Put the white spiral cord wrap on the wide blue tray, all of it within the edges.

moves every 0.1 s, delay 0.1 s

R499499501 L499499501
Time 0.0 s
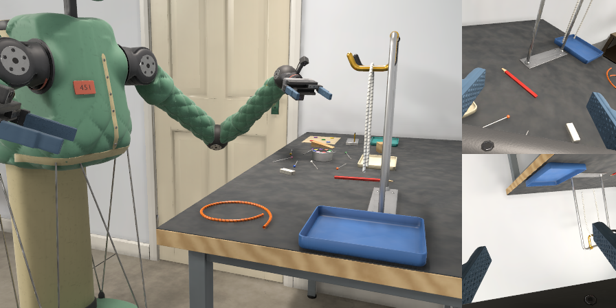C511 R443523400592534518480503598110e320589447 L567522600532527409406496466110e481576731

R503497503499500500500
R509495507498499501493
R518491514496497502500
R527489521494496503488
R534486526493496504500e524484481
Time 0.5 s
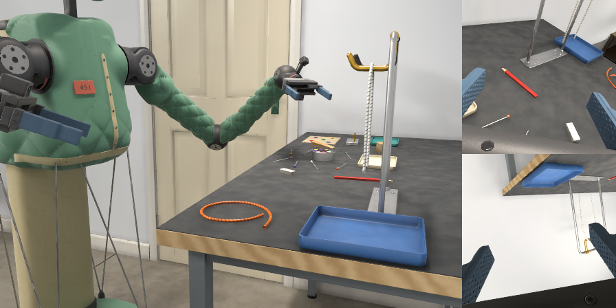C511 R451521405590538519476508597098e324585443 L567522600532527409406496466110e481576731

R537484529492495505494e530481479
R539483530492495505500e533479479
R539483529492495505494e536479481
R539483530491494504500e541479482
R538484529492494504495e543479485 L499498500
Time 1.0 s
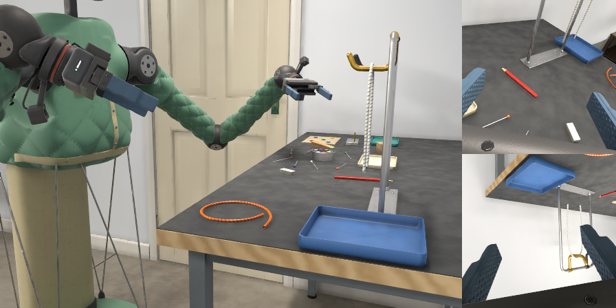C511 R471513420585549521466519592086e337576434 L567522600532527409406496466110e481576731

R540484530492494505500e548479487
R539483528491495505494e550479490
R538483529491495505500 L498499501
R538483529492494504494
R539483529492494504500
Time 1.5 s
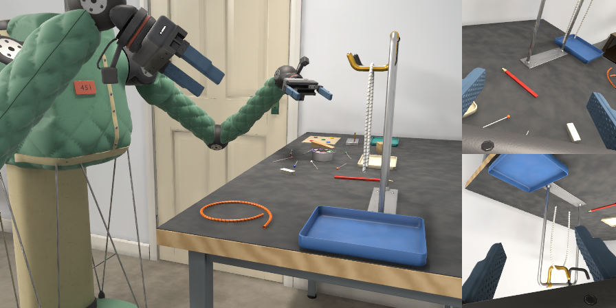C511 R496504437576561521453531583069e367561426 L567522600532527409406496466110e481576731

R539483529491495505495e554477501
R539483529491495505500e555476504
R538484528492495505494e552475506
R537483527492495504500e550474508
R537483527491494504494e550473511
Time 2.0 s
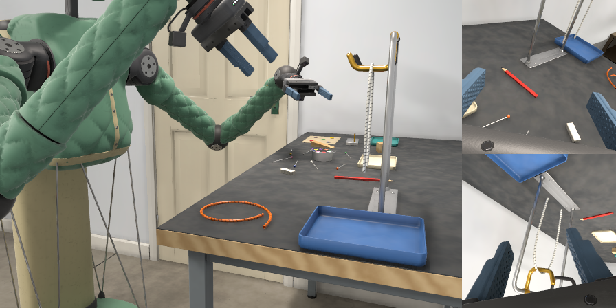C511 R519496453568571517442538572058e395547428 L567522600532527409406496466110e481576731

R538483528491494505500
R538483528492495505495
R539483528492495504500
R539483527492495504495e546469520
R540487523492495504500e544472523
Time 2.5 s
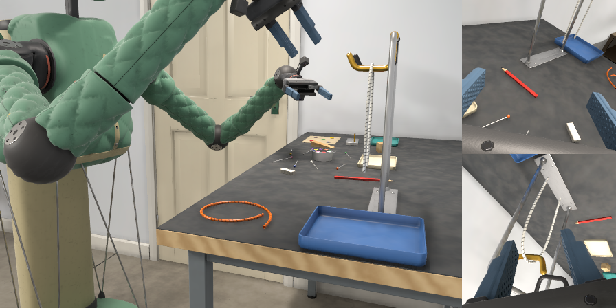C511 R539488468560579512431542559042e416532434 L567522600532527409406496466110e481576731

R543494519492495504496e541472524
R544500512492495504500e536475524
R542505506493496503500e531480523
R533506502495497502500e525486520
R522505500497498501500
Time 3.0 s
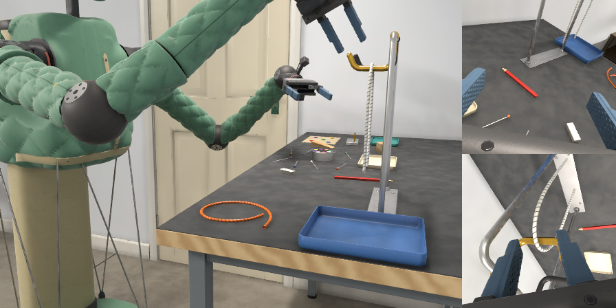C511 R565489476551586505422543546038e438516447 L567522600532527409406496466110e481576731

R512502500498499500500
R503500499499500500497
R499498499500500499497
hold
hold
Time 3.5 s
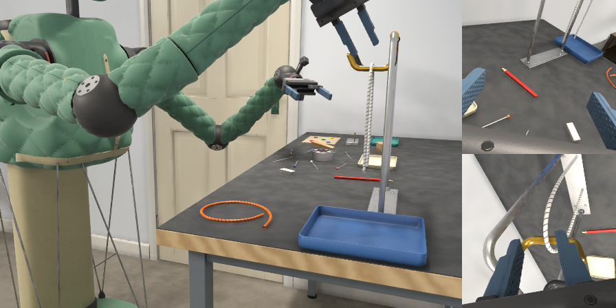C511 R569489476551586504422544544035e440514449 L567522601532527409406496466110e481576731

hold
R498499500
hold
R497498499
R496497499
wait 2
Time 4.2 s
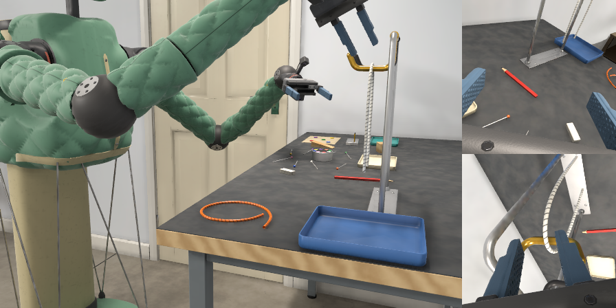C511 R568489475551586504422544544035e440515448 L567522600532527409406496466110e481576731

R500505502
R503512505500499500497
R507518505
R509521503500500500496
R509519502
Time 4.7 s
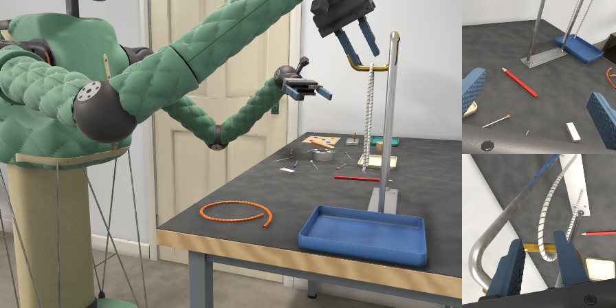C511 R572497477551586505422544544028e440518450 L567522600532527409406496466110e481576731

R507513501500500500500
R503507500
hold
hold
R498498500500500500472
hold
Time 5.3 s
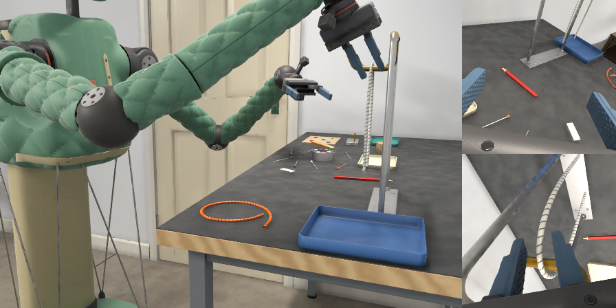C511 R574501477551586504422544544028e441520451 L567522600532527409406496466110e481576731

hold
hold
hold
hold
hold
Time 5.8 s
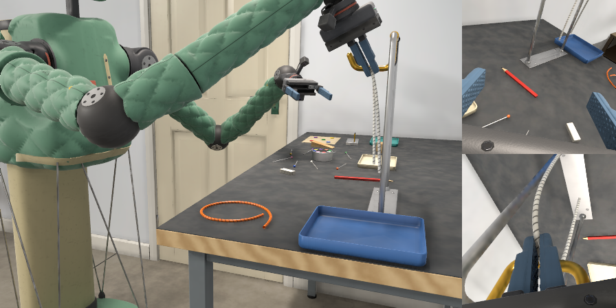C511 R574501478551586504421544544004e441520451 L567522601532527409406496466110e481576731

hold
R497491499
R495482499e506493505
R488471500499499500500e506487503
R480467502497496500500e501486498
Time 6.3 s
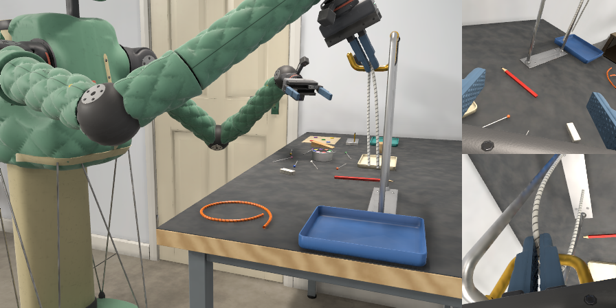C511 R573498477551586504421544544004e441518451 L567522600532527409406496466110e481576731

R466475503494491500500e491492489
R456491504490487501500e482502483
R459499498487483501500e480503482
R471504493486481502500
R483506488486480502500
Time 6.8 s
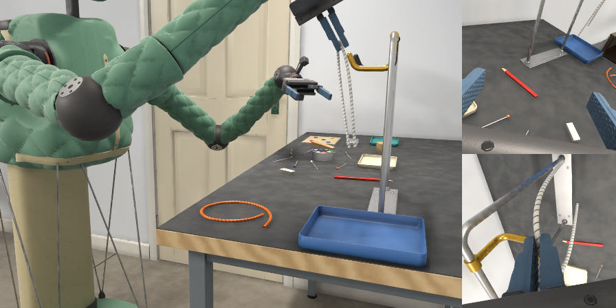C511 R556489478550587501415549521004e433515442 L567522601532527409406496466110e481576731

R491507485485479502500
R495506482485480501500
R497505482486481501500
R497505481485481501500
R498506482485480501500e493498495
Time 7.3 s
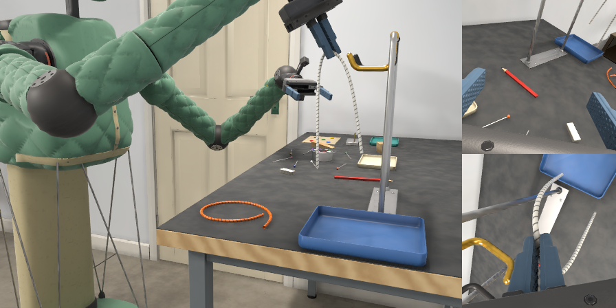C511 R552493470548588495415545474004e425512435 L567522600532527409406496466110e481576731

R499507482485480501500e494500496
R500507482485480501500
R503507482485480501500
R505508481485480501500
R509508483486481500500
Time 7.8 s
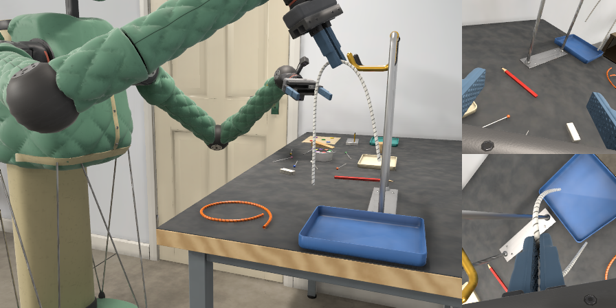C511 R553498459550586488435527429004e419509431 L567522600532527409406496466110e481576731

R513509484486481500500
R518512483485480501500
R521512484485481501500
R522512486486482501500
R521510488488484500500
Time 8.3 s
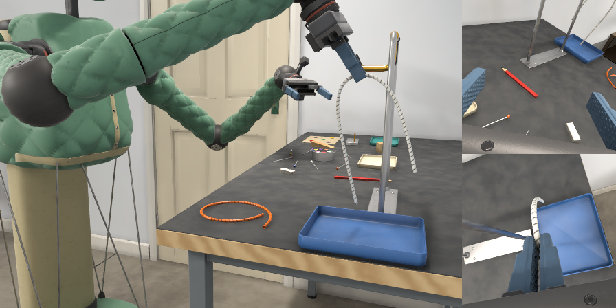C511 R562504451553583484463506407004e419507431 L567522600532527409406496466110e481576731

R516507490490487500500
R509504493493492500500e509504507
R503500497497496499500
hold
hold
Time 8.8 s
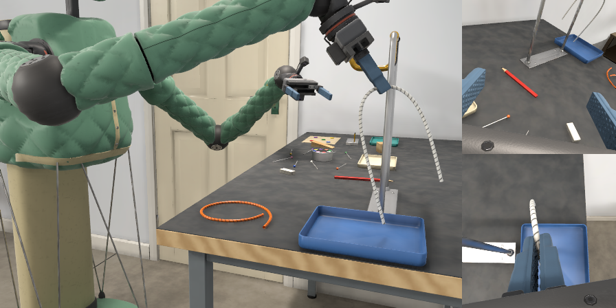C511 R570509446556581482483490402004e422507432 L567522600532527409406496466110e481576731

hold
hold
hold
R499499500
R499498500
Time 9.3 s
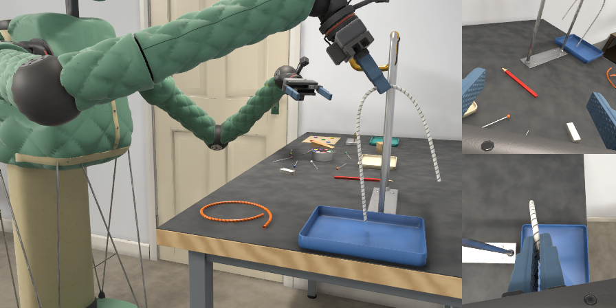C511 R570509446556581482482490402004e422507432 L567522601532527409406496466110e481576731

R499498500
hold
hold
hold
hold
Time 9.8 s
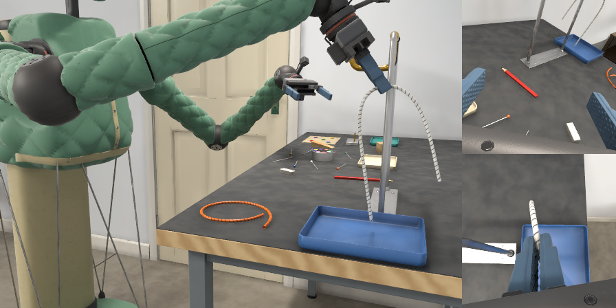C511 R570509446556581482482490402004e422507433 L567522600532527409406496466110e481576731

hold
hold
hold
hold
hold
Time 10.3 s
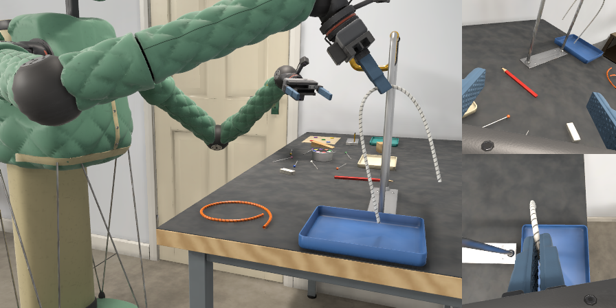C511 R570509446556581482482490402004e422507433 L567522600532527409406496466110e481576731

hold
hold
hold
hold
hold
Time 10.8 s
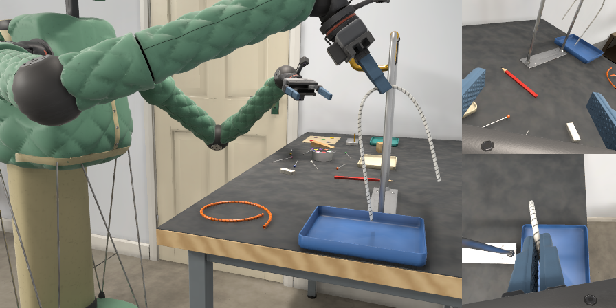C511 R570509446556581482482490402004e422507433 L567522600532527409406496466110e481576731

hold
hold
hold
hold
hold
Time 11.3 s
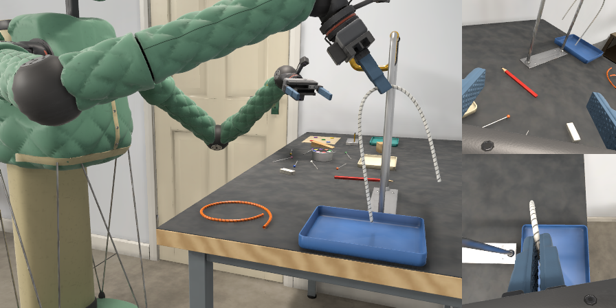C511 R570509446556581482482490402004e422507433 L567522600532527409406496466110e481576731

hold
hold
hold
hold
hold
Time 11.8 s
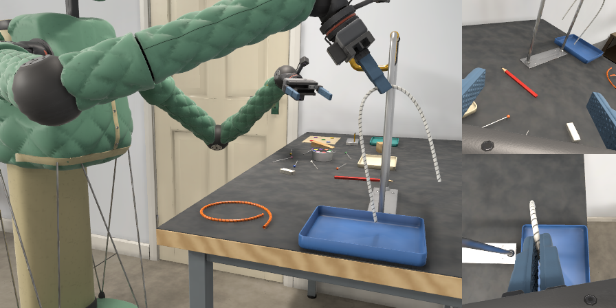C511 R570509446556581482482490402004e422507433 L567522600532527409406496466110e481576731

hold
hold
hold
hold
hold
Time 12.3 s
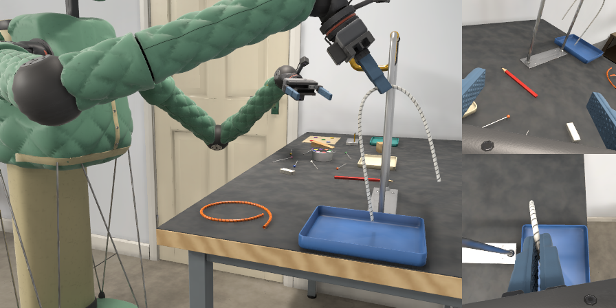C511 R570509446556581482482490402004e422507433 L567522600532527409406496466110e481576731

hold
hold
hold
hold
hold
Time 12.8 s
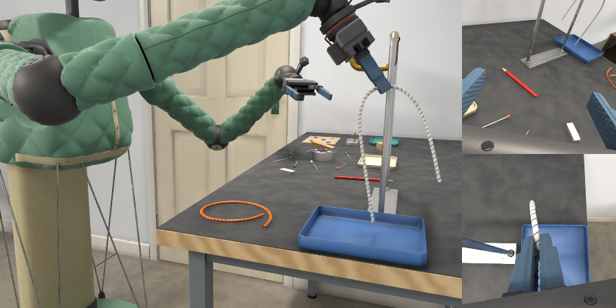C511 R570509446556581482482490402004e422507433 L567522600532527409406496466110e481576731

hold
hold
hold
hold
hold
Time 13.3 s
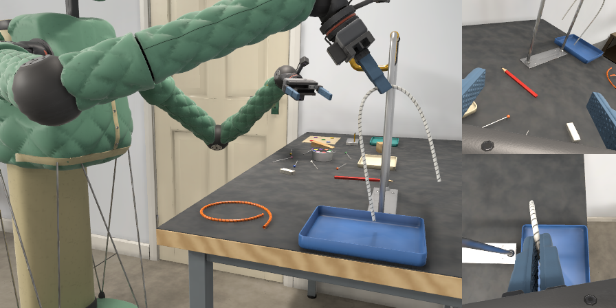C511 R570509446556581482482490402004e422507433 L567522600532527409406496466110e481576731

hold
hold
hold
hold
hold
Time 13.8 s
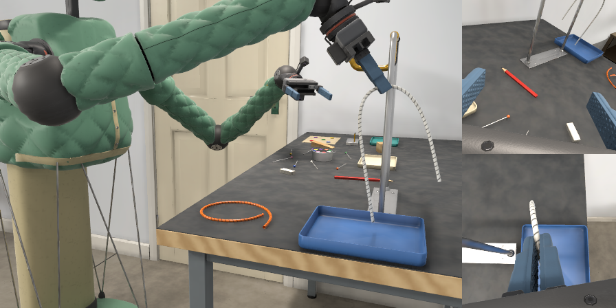C511 R570509446556581482482490402004e422507433 L567522600532527409406496466110e481576731

hold
hold
R494504501
R489511503
R483519505
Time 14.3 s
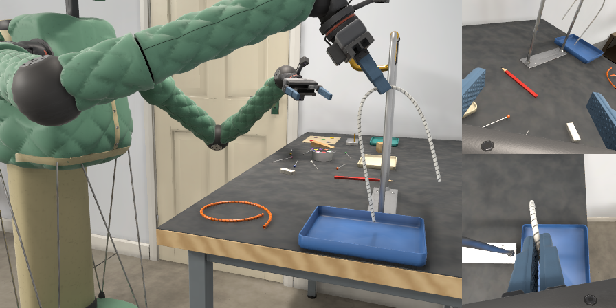C511 R569510447556581482482490402004e420508431 L567522600532527409406496466110e481576731

R480525507500500501500
R478529507
R478530506501501500500
R480533502501502500500e488525497
R484533498501503500500e491523499
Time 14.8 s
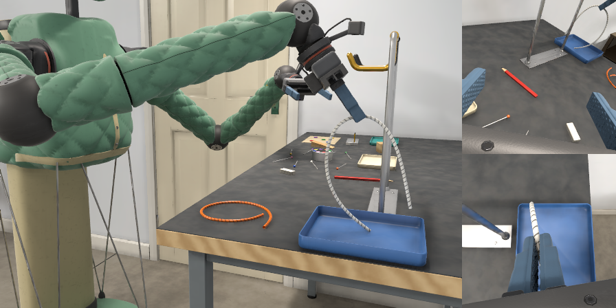C511 R560524450556581481481490402004e412516427 L567522600532527409406496466110e481576731

R487533494502505500500
R489531491502505500500
R490531489502506500500
R492530488502506500500
R493529487502507500500
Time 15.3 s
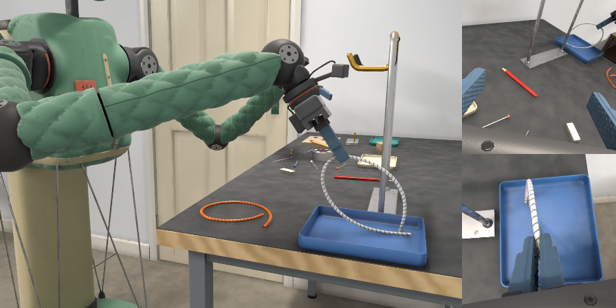C511 R553542447554581479473493404004e404526425 L567522600532527409406496466110e481576731

R494529486502507500500
R495527487502507500500
R495526487502507500500e500517505
R494527487502507500500
R494527486502507499500
